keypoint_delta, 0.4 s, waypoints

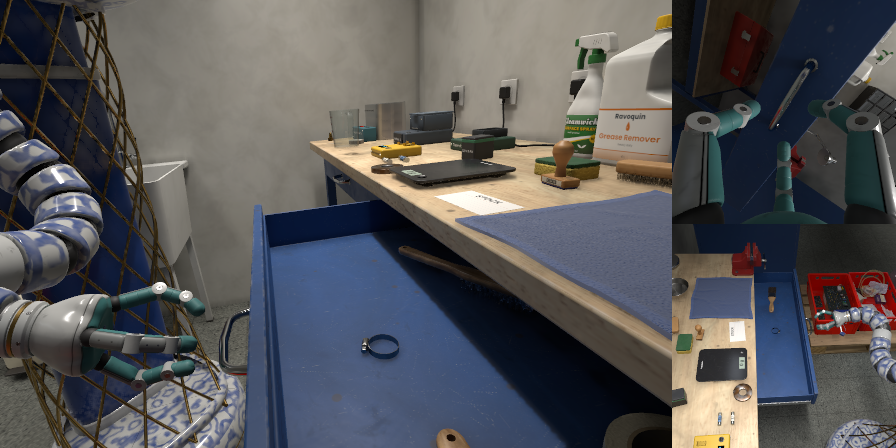R -201 253 362, 93 31 21, 31 -95 4, 63, tips 0 -39 147, 34 20 146, -34 19 146. Camera 319, -3 32 95, 100 8 0

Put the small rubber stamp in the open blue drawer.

R582361551474522523501525495t500500500i500500500m500500500
